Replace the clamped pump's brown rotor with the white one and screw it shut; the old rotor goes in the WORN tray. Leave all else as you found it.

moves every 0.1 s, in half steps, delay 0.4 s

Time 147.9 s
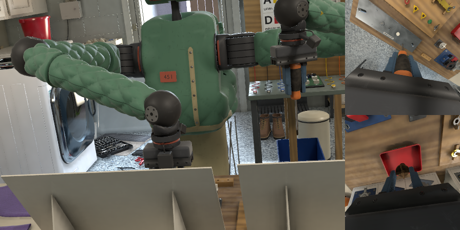C516 R486622509500600500599500483036e392536589 L574579555500600499402500483029e673556626

R499532504
R499550504
R497548501
R497538501e519530487
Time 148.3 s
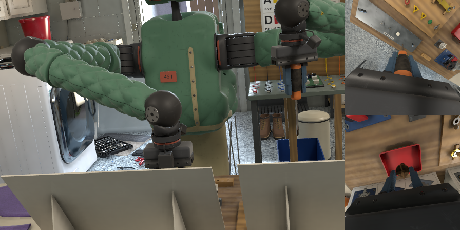C516 R487623509500600500599500483036e392536589 L574579555500600500402500482029e673556626

R497524503500500500521e518522489
R499506504
R499500504
hold
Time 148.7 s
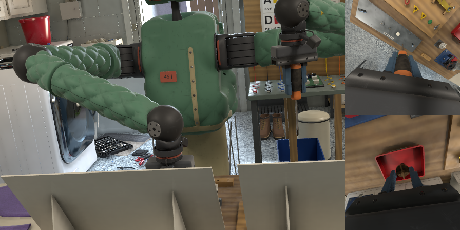C516 R487633509500600500599500483036e392541588 L574579555500600500402500483029e673556626

hold
hold
R497482501
R499462504
R501434509
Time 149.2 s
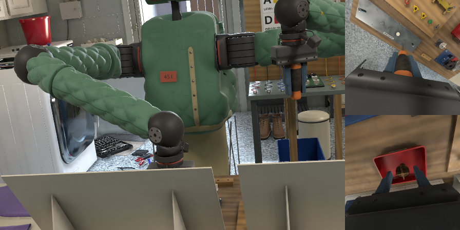C516 R487635509500600500599500483057e393542587 L574579555500600499402500483029e673556626

R509418518
R526416536
R543434558
R556458574e525470500
R561480580e528480496
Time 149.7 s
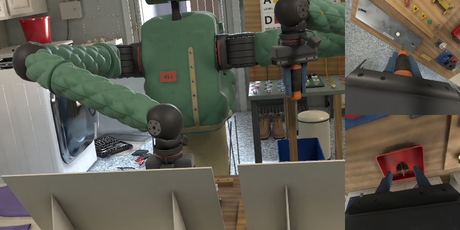C516 R487629510500600500599500483057e392539588 L574579555500600500402500483029e673556626

R563492585500500500500
R563500585
R553520571
R541542555
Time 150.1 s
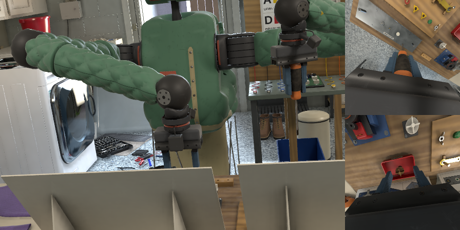C516 R495615520500600500599500483057e393529590 L574579555500600499402500482029e673556626

R519548531
R508540515
R501520504
R499504504
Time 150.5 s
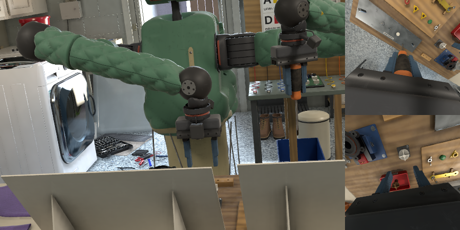C516 R508616536500600500599500483057e398526590 L574579555500600499402500483029e673556626

hold
hold
hold
hold
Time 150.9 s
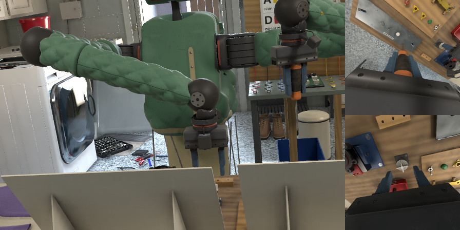C516 R511625539500600500599500483057e400530588 L574579555500600500402500483029e673556626

R497516501
R495534503500502500500
R495544503
R497536503
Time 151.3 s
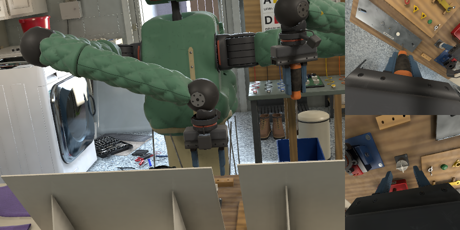C516 R511624540500600500599500483057e400530588 L574579555500600499402500483029e673556626

R499522504
R499506504
hold
R497496501498500499465
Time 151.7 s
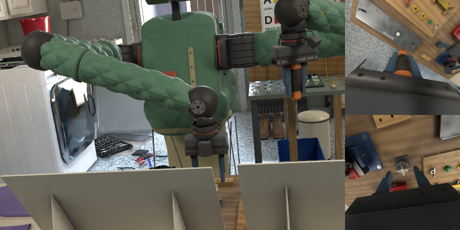C516 R510630539500600500598500482057e400533587 L574579555500600499402500483029e673556626

hold
R499498502500500500500
hold
hold
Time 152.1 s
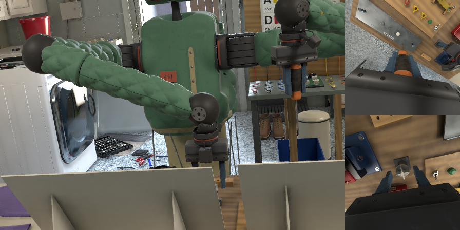C516 R510634540500600500598500482057e400535587 L574579555500600499402500483029e673556626

hold
R497480503e507500498
R497462503e508488501
R499442502
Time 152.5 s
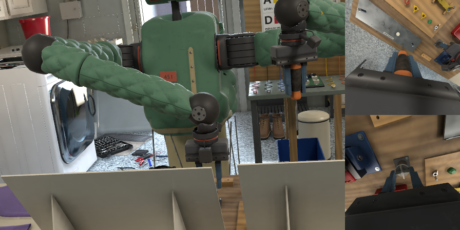C516 R510634540500600500598500482036e401535587 L574579555500600499402500483029e673556626

R496432505
R483416514
R465408525
R439424541
R416450560e425474539
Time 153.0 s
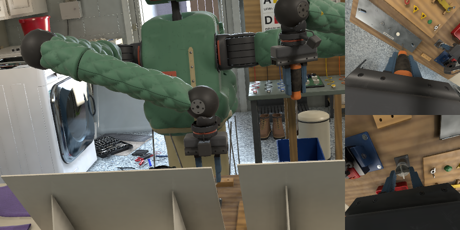C516 R510628540500600500598500482036e400531588 L574579555500600500402500483029e673556626

R403478568e415488542
R402492570e415496544
R407500567e419504544
R414502561e424506543
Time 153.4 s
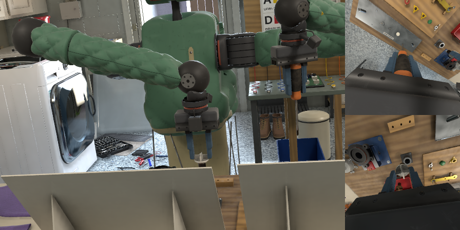C516 R504611544500600499598500482036e392522594 L574579555500600499402500483029e673556626

R440514544e450514526
R465524525e477518507
R486520510
hold
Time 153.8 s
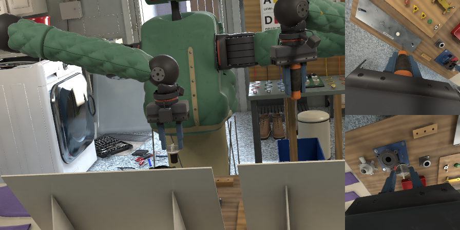C516 R485609557500600499598500482036e372518605 L574579555500600499402500483029e673556626

hold
hold
hold
hold
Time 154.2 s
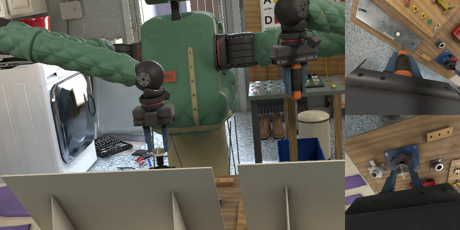C516 R476613563500600500598500482036e365520609 L574579555500600499402500482029e673556626

hold
hold
hold
hold
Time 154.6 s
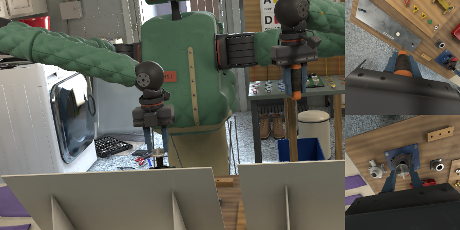C516 R476613563500600500598500482036e364520609 L574579555500600499402500483029e673556626

hold
R499504504
R499510504
R499514502
R499514502
R499516502
R499520504
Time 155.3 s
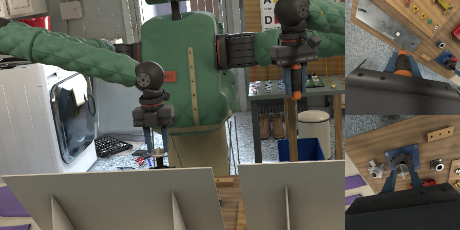C516 R476614563500600500598500482036e364520609 L574579555500600499402500483029e673556626

R497524503
R497526503
R499526502
R499524502
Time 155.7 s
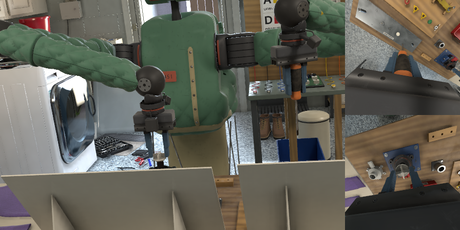C516 R477617563500600500598500482036e365522608 L574579555500600499402500483029e673556626

hold
hold
hold
R499500504500500500521
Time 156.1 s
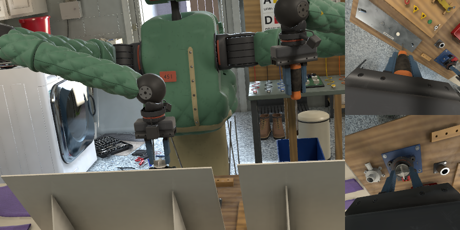C516 R476622563500600500598500482036e365525606 L574579555500600499402500483029e673556626

hold
hold
hold
R497488501
R497472501
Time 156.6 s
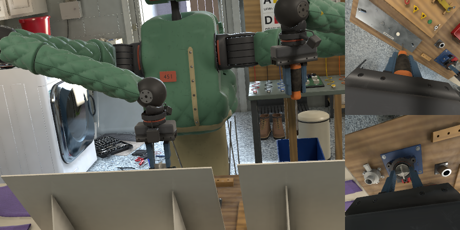C516 R476624563500600500598500482036e365526606 L574579555500600499402500483029e673556626

R491452501500500500526e495484509
R479434502e488474519
R454440500e467482532
R423464499e442500543
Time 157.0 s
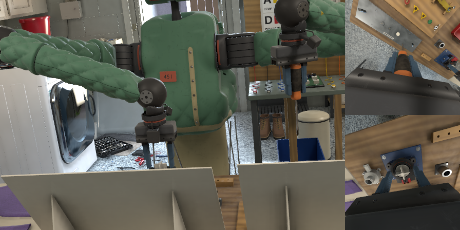C516 R476623563500600500598500482057e365525606 L574579555500600500402500483029e673556626

R399492500e432518548
R392504497500498500500e432522550
R396516497e437528547
R407532496e446534538
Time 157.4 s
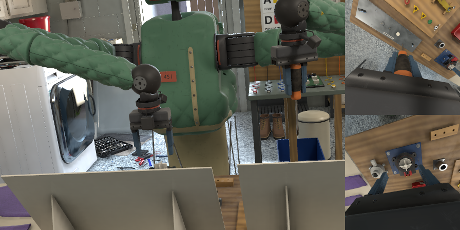C516 R472613563500600500598500482083e361521611 L574579555500600499402500483029e673556626

R427552498e462540521
R454570500e480544502
R479570502e495540488
R491554501e504532482
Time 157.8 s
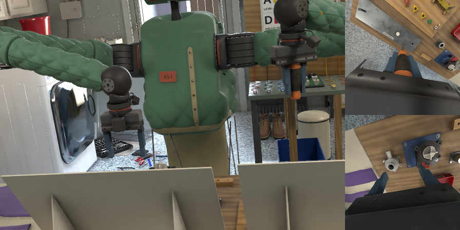C516 R452614562500600500599500483083e346524623 L574579555500600499402500483029e673556626

R497528501e507516485
hold
hold
hold
